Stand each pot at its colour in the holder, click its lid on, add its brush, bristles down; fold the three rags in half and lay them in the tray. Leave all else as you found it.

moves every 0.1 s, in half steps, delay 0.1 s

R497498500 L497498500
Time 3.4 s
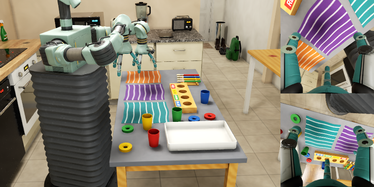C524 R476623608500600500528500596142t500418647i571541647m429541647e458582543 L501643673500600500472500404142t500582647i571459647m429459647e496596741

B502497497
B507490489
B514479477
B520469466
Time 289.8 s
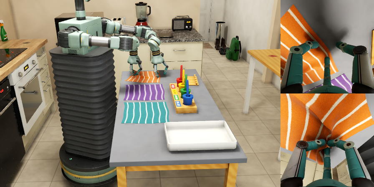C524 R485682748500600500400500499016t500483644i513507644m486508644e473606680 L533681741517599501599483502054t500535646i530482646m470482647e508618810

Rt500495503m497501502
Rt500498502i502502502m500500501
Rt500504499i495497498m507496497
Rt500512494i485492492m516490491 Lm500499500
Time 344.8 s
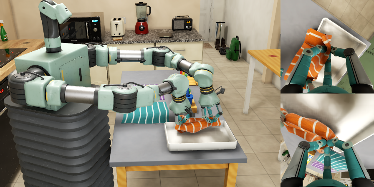C524 R544669539513595529401513503002t500488644i507502642m493504642e481606477 L581668539523597498585479451001t500509643i507497644m492498644e522605594

R496514445483500499500 L497516443
R497512446487500501500 L497512446497500500500
R495510447490500501500 L498508448497500500500
R497508449492500500500 L497506449
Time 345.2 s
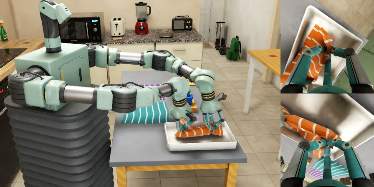C524 R544672530513597520401513501002t500488644i507502642m493504642e480605474 L581671530523597496585479451001t500509643i507497644m492498644e522607585

R495506450492500500500 L498506450
R495506450 L497506452499500499500
R495506456494502500500 L496506457
R496504463 L497504464
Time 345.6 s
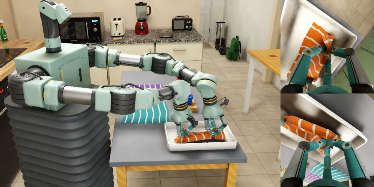C524 R544673521514598516401514501002t500488644i507502642m493504642e480604469 L581673521523597495585478452001t500509643i507497644m492498644e521608577

R495502477497500500500 L497500476
hold
hold
hold
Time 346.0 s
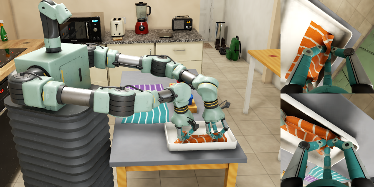C524 R544674517514598514401514501002t500488644i507502642m493504642e479604468 L581674517523597495585478452001t500509643i507497644m492498644e520609573

R495490507 L495490510
R495482515503502500500 L496482520
R496468531506502500500 L497468535
R494458544507500499500 L496458547
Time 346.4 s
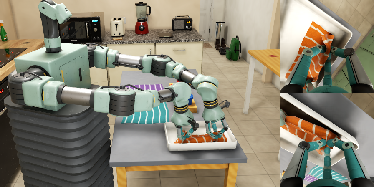C524 R544673519514598515401514501002t500488644i507502642m493504642e479603469 L581672519523597495585478452001t500509643i507497644m492498644e521608577

R493450555508500500500 L494450556501500501500
R494446559508500500500 L494446562503500500500
R494448562511500501500 L494446568
R494450565516500499500 L495448569506500500500
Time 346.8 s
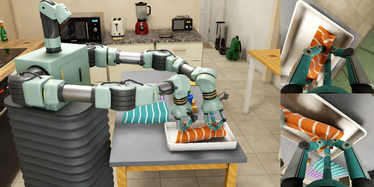C524 R544665528513597520401513502002t500488644i507502642m493504642e480600474 L580665528523597496585478451001t500509643i507497644m492498644e522602587

R495454566518500499500 L495452572
R495458566518500499500 L495458569506500500500
R496472558517500501500 L495470563
R495488545513500499500 L496486549503500500500
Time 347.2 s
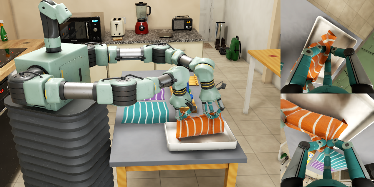C524 R544658540513595529401513503002t500488644i507502642m493504642e481599478 L580658540523597498585479451001t500509643i507497644m492498644e522598597

R496510520 L496508525
R496526496501500499500 L496526498
R496538474497500500500 L497538476
R495542462493500501500 L498540462500500500500
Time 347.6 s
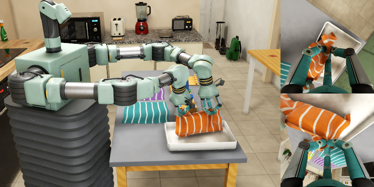C524 R544660544514594533401513503002t500489644i507502642m493504642e481602479 L580660544523597499585480451001t500509643i507497644m492498644e521599598

R495540456490500501500 L498538456497500500500
R496538457489500499500 L498538456
R495538459490500498500 L498538459
R495540459490500498500 L496538457497500500500
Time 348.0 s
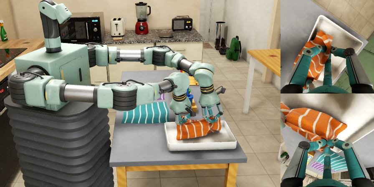C524 R544667536513595528401513502002t500488644i507502642m493504642e481604476 L580667537522597498585479451001t500509643i507497644m492498644e522604592

R495538456489502499500 L498538456
R497536455489500499500 L498536456497500500500
R496530457489500499500 L498530459
R496522463489500499500 L498522462499500499500
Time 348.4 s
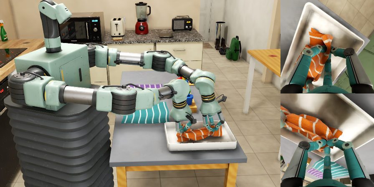C524 R544674529514597522401514502002t500488644i507502642m493504642e480607473 L581674530522597497585479451001t500509643i507497644m492498644e521608584

R496516466487500501500 L497516464
R496512466487500501500 L496512466
R496510469487500501500 L496508469
R496508471489502499500 L496506471
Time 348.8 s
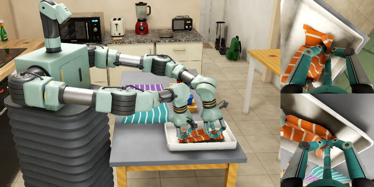C524 R544678523513598515401513501002t500488644i507502641m493504642e480606473 L581678523522597496585479451001t500509643i507497644m492498644e521610578

R495504480 L497504481
hold
hold
L497496500
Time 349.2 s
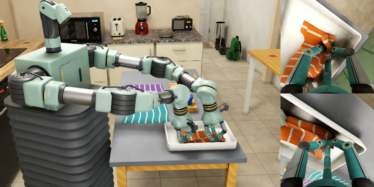C524 R544679520514598511401514501002t500488644i507502641m493504642e480606472 L580679520523597496585479451001t500509643i507497644m492498644e520611575

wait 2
R494496497t500521487i476488481m523486481 L496496496t500480487i471515476m528514476
R496496496t500509495i489496493m510494493 L496496493t500493495i486507490m514505490
R495496494t500494502i507506503m493504503 L498496491t500509501i506495500m495494500
R496496496t500488503i513509505m486508505 L498496491t500514503i513491503m487490503
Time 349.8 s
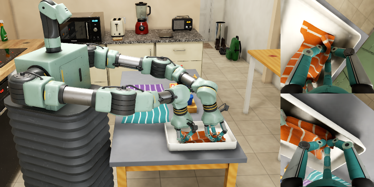C524 R544679520514598511401514501004t500488644i508503642m493505642e480606472 L581679520523597496585478452002t500510643i508497644m492498644e520611574

R496494496t500487503i515511505m485508505 L496496493t500515504i515490503m485489504
R496494496t500492502i510506503m490505503 L495496494t500508503i510494503m490493503
R494494497t500498500i503502500m497502500 L495496494t500502501i504498501m496498501
R492494497i501500501 L495496494
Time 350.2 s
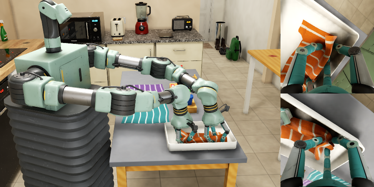C524 R544678519513599511401513501033t500475647i520512647m479512647e480606471 L581679519523597496585478451033t500525647i521488647m479488647e520611573

R490492495 L495496491i499500500
R489492494i501500500 L495494488m501500500
R488490492 L496492487
R486488491 L495490486
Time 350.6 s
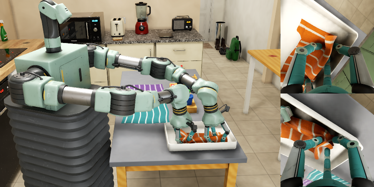C524 R543678519514599511401514501032t500476646i520512647m479512646e480605470 L581678517523597496585478451032t500524647i521488647m479488647e520611571

R485484489 L496486487
R485480489 L495480488
R485474489 L496472490
R486466491i502501500 L496466493
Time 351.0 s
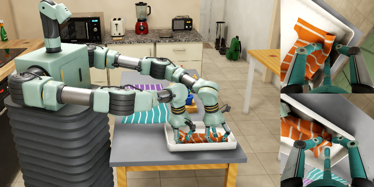C524 R541675517514598511401514501032t500476646i520512646m479512646e479603466 L581676515523597496585478451032t500524647i521488647m480488647e519609569

R487458495i502501501 L494456497
R490450498i500500501 L494446505
R490446501i499500500 L495440513
R491446502 L495438518e503476516
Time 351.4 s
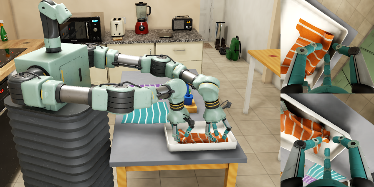C524 R540669516514598511401514501033t500476646i522512647m479512646e479598464 L581669515523597496585478451032t500524647i521488647m480488647e520605570

R491454505 L495448518
R494462505 L495458515
R496476504 L495476510
L497486506
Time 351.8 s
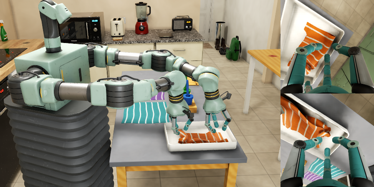C524 R539662517514598511401514501032t500476646i521512647m479512646e478594464 L581661517523597496585478451032t500524647i521488647m480488647e521601574

L496494501
hold
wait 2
R497498500500504500500t500497500i503501500m498501500 L497498500
R497498500499508501500 L499500501
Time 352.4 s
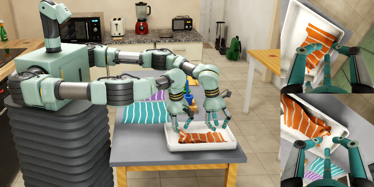C524 R539661517514598511401514501033t500476646i521512647m479512646e478593464 L581661518523597496585478451032t500524647i521488647m480488647e521601574

R497500500497516503500 L501502501
R499502499497524503500 L504504504501500499500
R500502500498532504500m499500500 L507508505
R499504501497538506500 L508510506
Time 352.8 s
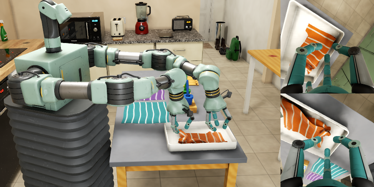C524 R539661517513599508401512511038t500473647i523513647m477513646e479593466 L582662518523597497585478451032t500524647i521488647m480488647e521602573

R499504501495542507500 L511512506501500499500
R499504501495544507500 L511512506503500497500
R500504500495544507500 L511512506
R499504501495544507500 L510512508
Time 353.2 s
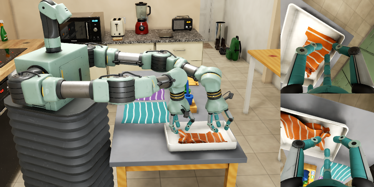C524 R539662518510599503406509534038t500473647i524513647m477513646e480594471 L584664519524597498585478451032t500524647i521488647m480488647e520603571

R499506499495546507500 L510510508503498500500
R499504501497546506500 L510510508
R500506500497546506500 L508512506503500497500
R499506501497544506500 L507514505503500497500
